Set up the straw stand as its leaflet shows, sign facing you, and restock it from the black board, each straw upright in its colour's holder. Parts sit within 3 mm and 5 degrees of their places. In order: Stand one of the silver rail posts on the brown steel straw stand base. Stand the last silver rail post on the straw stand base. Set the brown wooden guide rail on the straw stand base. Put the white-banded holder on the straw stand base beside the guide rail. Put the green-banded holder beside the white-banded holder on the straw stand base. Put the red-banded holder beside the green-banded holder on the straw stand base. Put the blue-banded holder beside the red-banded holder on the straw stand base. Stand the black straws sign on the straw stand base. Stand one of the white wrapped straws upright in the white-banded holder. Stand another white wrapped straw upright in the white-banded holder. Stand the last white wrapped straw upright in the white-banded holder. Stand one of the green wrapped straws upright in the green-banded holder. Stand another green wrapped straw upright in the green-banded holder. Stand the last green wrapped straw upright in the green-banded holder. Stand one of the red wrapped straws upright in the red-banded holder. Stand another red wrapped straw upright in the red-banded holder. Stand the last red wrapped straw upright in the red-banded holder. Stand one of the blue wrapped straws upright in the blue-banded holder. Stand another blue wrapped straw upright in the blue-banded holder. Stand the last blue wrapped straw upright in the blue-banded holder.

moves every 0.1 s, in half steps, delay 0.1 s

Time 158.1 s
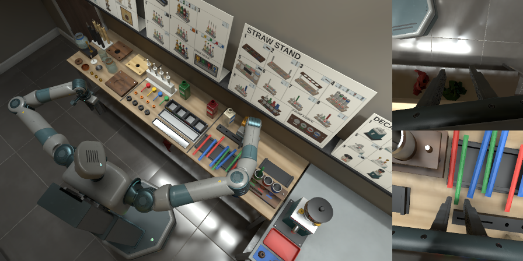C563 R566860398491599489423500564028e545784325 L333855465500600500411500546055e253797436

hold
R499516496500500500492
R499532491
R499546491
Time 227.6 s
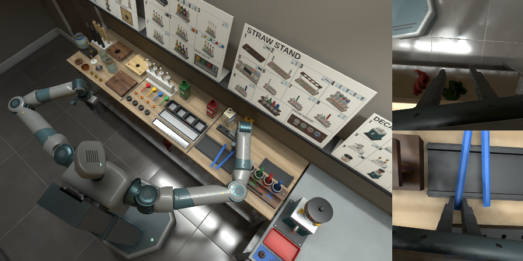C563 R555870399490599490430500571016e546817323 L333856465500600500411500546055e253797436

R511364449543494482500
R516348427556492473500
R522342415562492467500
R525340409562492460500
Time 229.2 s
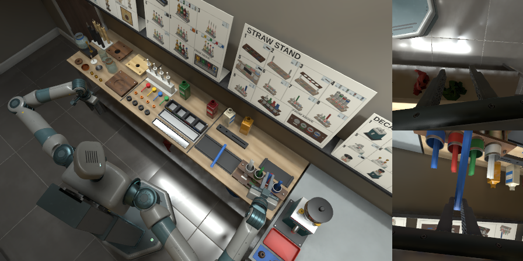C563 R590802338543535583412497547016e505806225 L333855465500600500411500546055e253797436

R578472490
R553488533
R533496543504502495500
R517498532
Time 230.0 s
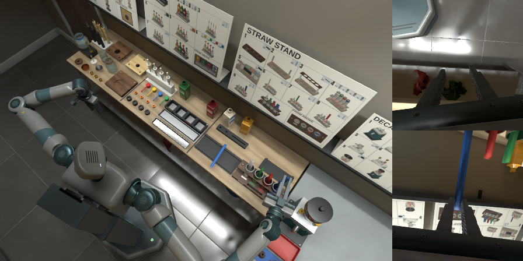C563 R606797336546514588411500546016e510813229 L333855465500600500411500546055e254797436

hold
R496516499
R496538499
R496568499
R498590499499500502500
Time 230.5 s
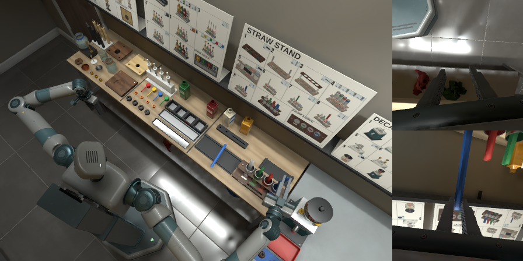C563 R606799336546514588411500546016e509813229 L333855465500600500411500546055e253797436

R499608502498500501500
R499614502
R499606502498500501500
R499590502498500501500
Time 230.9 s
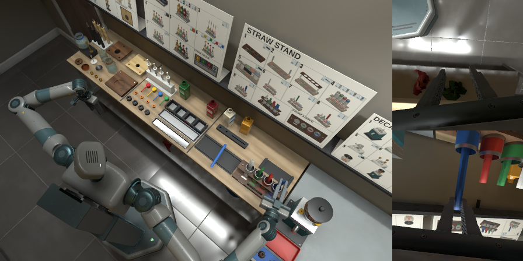C563 R606815336546514588411500546016e508820228 L333855465500600500411500546055e253797436

R498570501
R498550499
R498530499
hold
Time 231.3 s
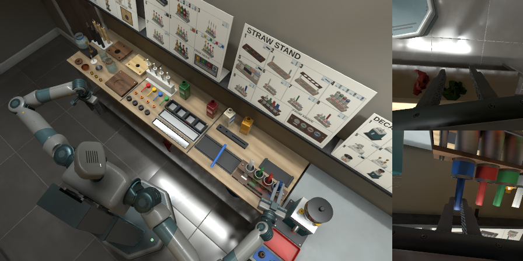C563 R607827337546515588411500546016e507826229 L333855465500600500411500546055e253797436

hold
hold
hold
R498498499500500500512
hold
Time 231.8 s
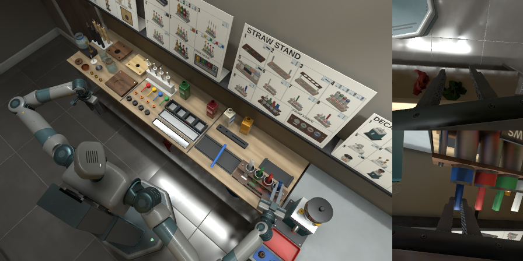C563 R607830337546516588411500546016e506827229 L333855465500600500411500546055e253797436

hold
hold
R493482488
R486454471
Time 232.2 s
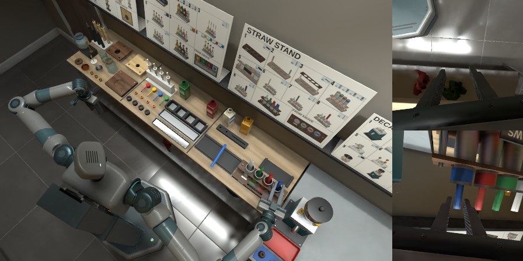C563 R607830337546516588411500546028e506827229 L333855465500600500411500546055e253797436

R465436464496490493500
R435436472489474482500
R411456492481456467500
R393486515474440456500
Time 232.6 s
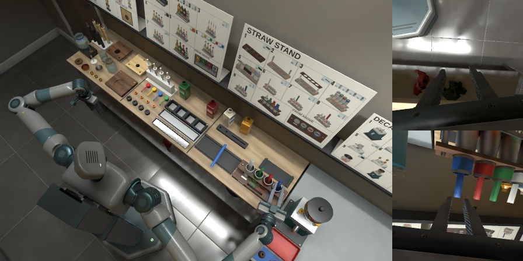C563 R602822333543516589410503543028e504826227 L333855465500600500411500546055e254797436

R387512535470430447500
R384528546467424444500
R384538552467422442500
R387544555465420443500
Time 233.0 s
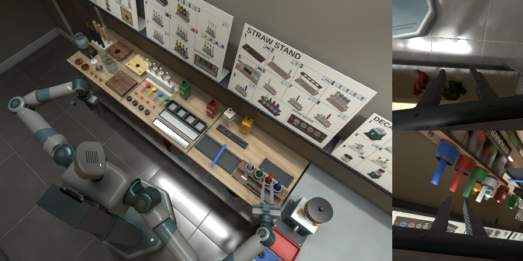C563 R586822337517523596405531509028e505830229 L333855465500600500411500546055e254797436

R391550557465420443500
R395552558465420443500
R397554556465420443500
R400552555465420443500
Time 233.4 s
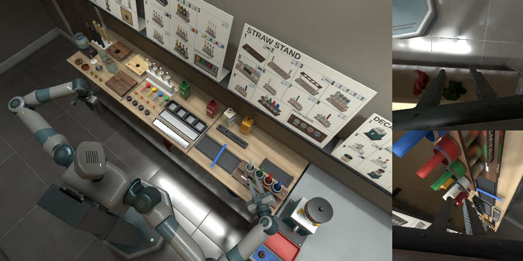C563 R569830346486541590425555464028e514826236 L333855465500600500411500546055e254797436

R402554554467420444500
R405552552466420446500
R410554550466420446500
R412552548466420446500
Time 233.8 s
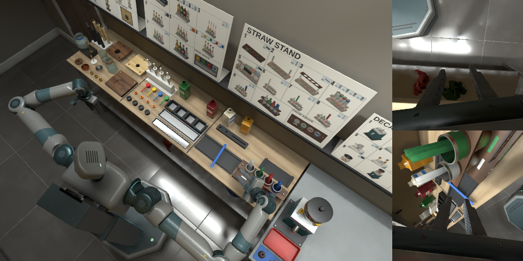C563 R554838355467563570467562429028e524817244 L333855465500600500411500546055e253797436

R412552548466420446500
R414552549466420446500
R418550550468420446500
R420550549468420446500
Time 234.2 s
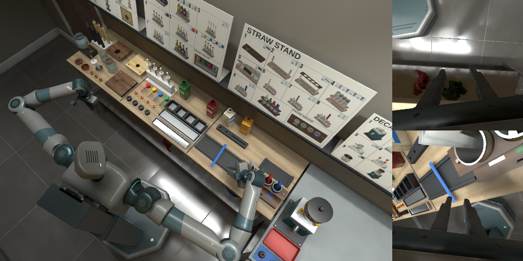C563 R541847363465584541519549415028e534807257 L333855465500600500411500546055e253797436

R422546549468422446500
R426546551468422446500e546428656
R434540547471430451500e536432655
R447532538475440459500e525438637
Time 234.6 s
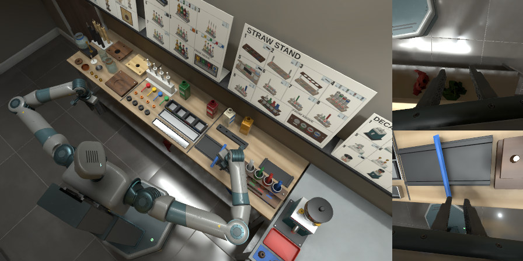C563 R529855371480597512564523427028e542797278 L333855465500600500411500546055e253797436

R463520526482458471500
R479510514
hold
hold
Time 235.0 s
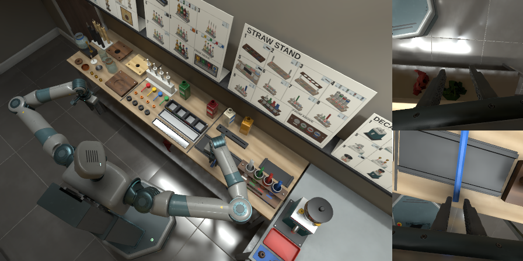C563 R522859376497600497584501446028e545788296 L333856465500600500411500546055e253797436

hold
hold
R498516499502500501496
R496532501502502501500
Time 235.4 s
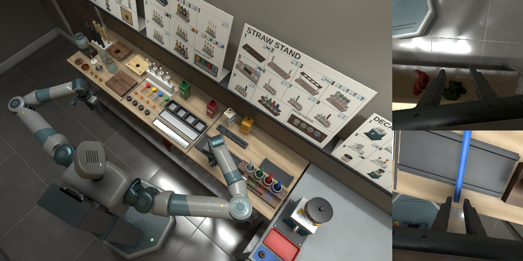C563 R521860376498600497585500447028e546788297 L333855465500600500411500546055e253797436

R496546501
R498550501
R498546499
R499538498
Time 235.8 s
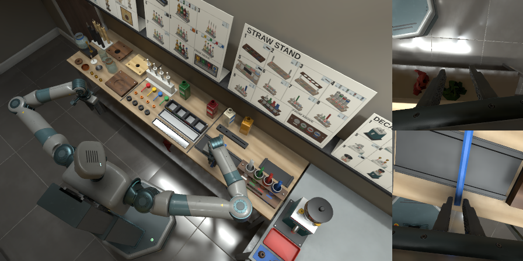C563 R521866377498600497584500446024e546790297 L333855465500600500411500546055e253797436

R499524498
R501512498501500498476
hold
hold
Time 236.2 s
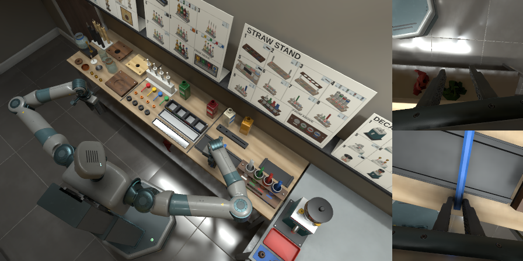C563 R521871377498600497584500446022e546792298 L333855465500600500411500546055e253797436

hold
R499494498500502500500
R499466496501504502500
R498434487506510508500
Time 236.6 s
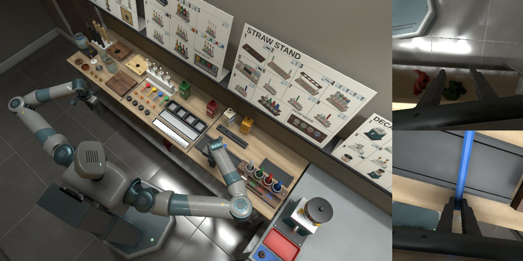C563 R521870377498600497584500446016e546792298 L333855465500600500411500546055e253797436

R498404466514528523500
R499390443521548540500
R501388427530562553500
R504392420532570560500
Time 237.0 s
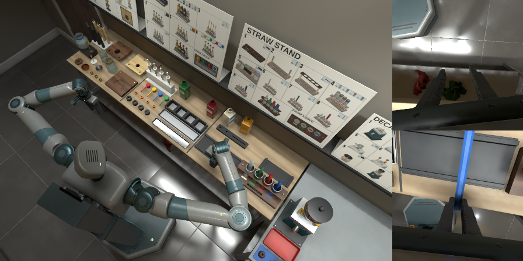C563 R521857372486599506573514434016e544793287 L333856465500600500411500546055e253797436

R505398420533572562500
R509402421533574564500e423596347
R519408424531574564500e418602364
R532416428530574566500e416602384
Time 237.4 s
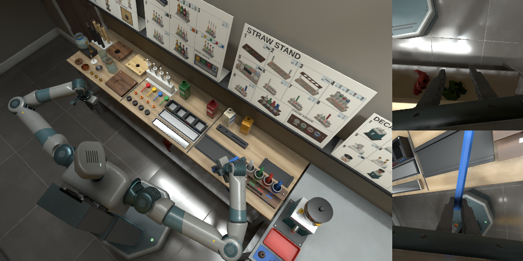C563 R522841360463587534533546418016e535805260 L333855465500600500411500546055e253797436

R551422434530572566500e418594404
R574428441532572566500e422582420
R595430448533574562500e426574434
R613430451536574561500e433566446
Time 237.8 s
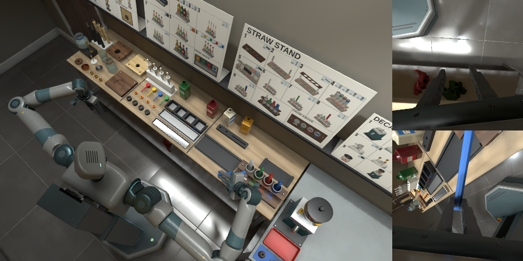C563 R530829350456564563482562424016e522820243 L333855465500600500411500546055e253797436

R623432452536574559500e438560456
R632430450538574560500e444554464
R639432450538574560500
R641432449538574560500
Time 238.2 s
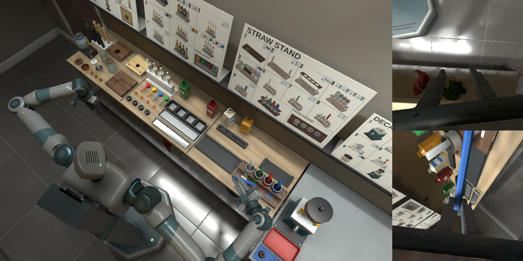C563 R550818342470536588436561453016e512830235 L333855465500600500411500546055e253797436

R644434448539574558500
R644432446539576558500
R647434444539576558500
R647436442539576558500
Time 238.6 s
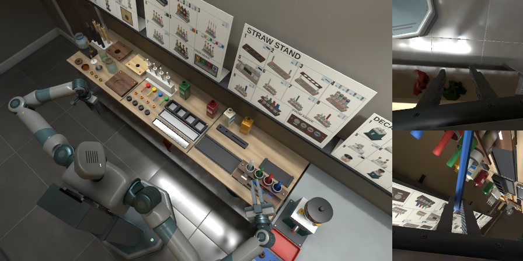C563 R572808335500512599409540495016e505835231 L333855465500600500411500546055e253797436

R651438450539576558500
R648442461538572553500
R622458497528554538500
R587476531516532522500
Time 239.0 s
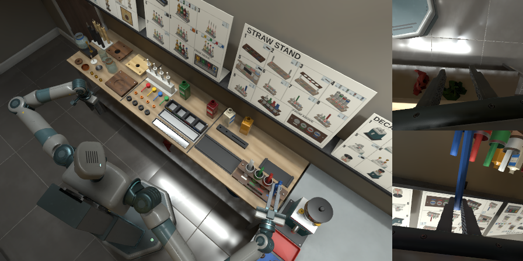C563 R596799327537498593408508537016e501833227 L333855465500600500411500546055e254797436

R554490550
R533498550
R517498534
hold
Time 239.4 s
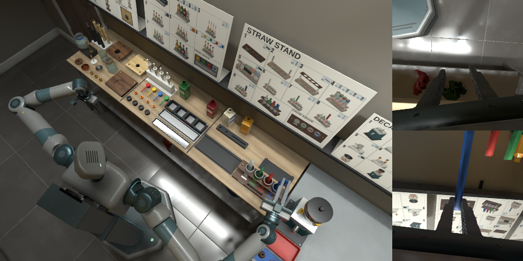C563 R605798334546497589411500546016e506827229 L333855465500600500411500546055e254797436

hold
hold
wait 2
R498518499
R498538499
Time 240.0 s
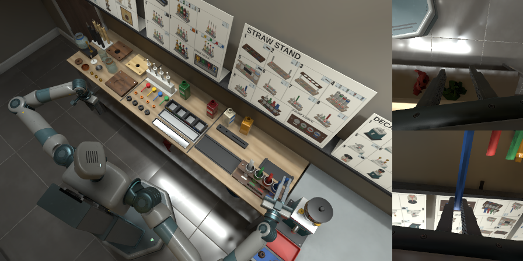C563 R606797335546497589411500546016e508826230 L333855465500600500411500546055e253797436

R498568499
R497590497
R497608497
R495614494
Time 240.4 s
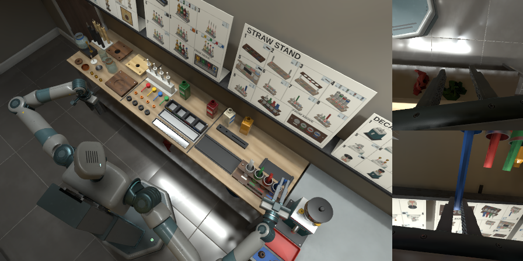C563 R606806335546497589411500546016e506832231 L333855465500600500411500546055e253797436

R495606496
R495590496498500501500
R496568499
R498550499
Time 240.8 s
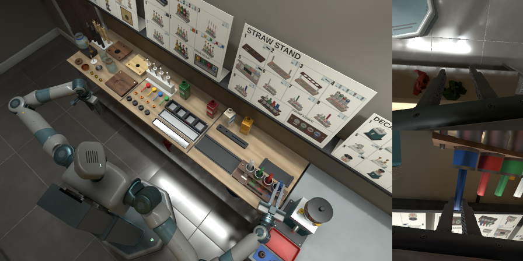C563 R606823335546496589411500546016e503843233 L333855465500600500411500546055e253797436

R498530499
hold
hold
hold
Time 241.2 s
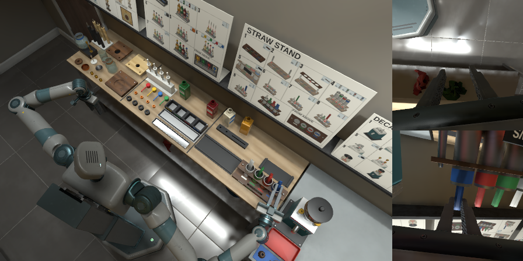C563 R606830335546497589411500546016e502847234 L333855465500600500411500546055e253797436

hold
R499498498500500500510
hold
hold
hold
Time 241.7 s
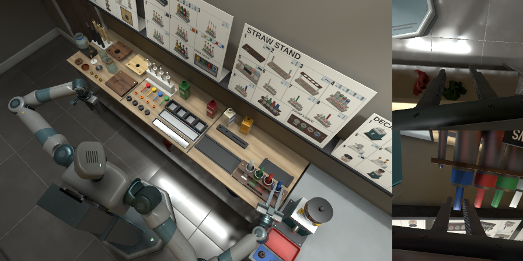C563 R606830335546498589411500546026e502847234 L333855465500600500411500546055e253797436

R493482489
R483456472
R469434451493500504506
R450426432478500510500e467420438
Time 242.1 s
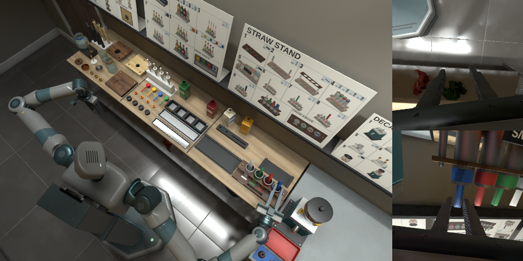C563 R605828333546498589411500546026e501846233 L333855465500600500411500546055e254797436

R432430423463500520540e460404431
R415446416443500529540e464398439
R405462408428500537529e480396454
R403476401418502542500e492380464
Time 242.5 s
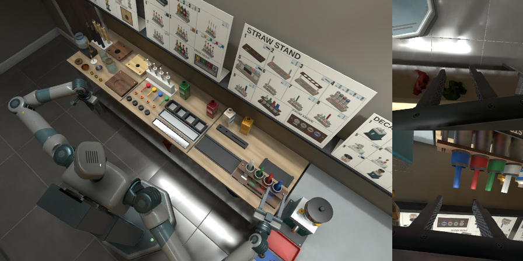C563 R596818322545516588411500546072e495833223 L333855465500600500411500546055e253797436

R404482402418502542500
R419486417431502535500
R436488437448500526500
R459492462468500517500
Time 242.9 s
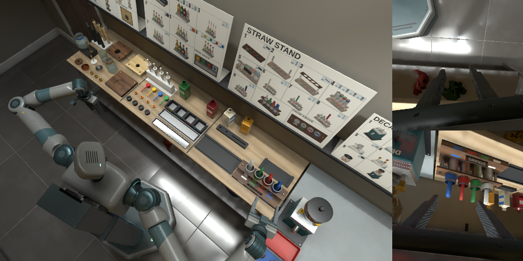C563 R581814308538558572412500547091e494814218 L333855465500600500411500546055e254797436

hold
hold
hold
hold
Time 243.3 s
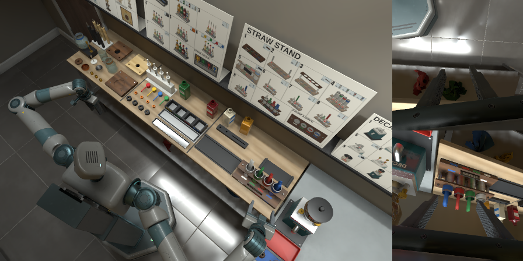C563 R576813304533571563412500547091e494807217 L333855465500600500411500546055e254797436

hold
hold
hold
hold
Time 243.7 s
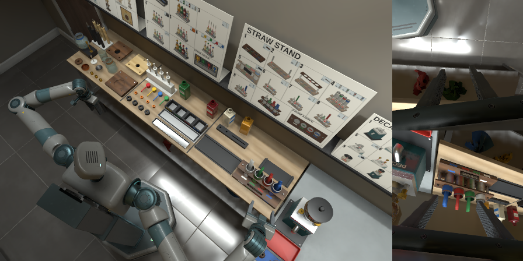C563 R576813304533571562412500547091e494807217 L333855465500600500411500546055e254797436

hold
R499498498
hold
hold
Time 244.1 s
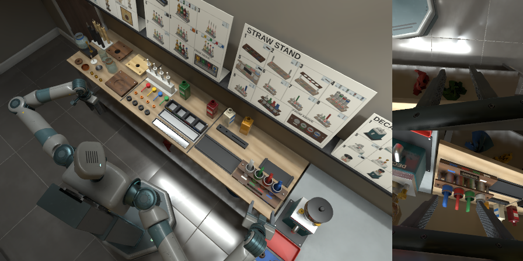C563 R576813304533571562412500547091e494807217 L333855465500600500411500546055e254797436

done
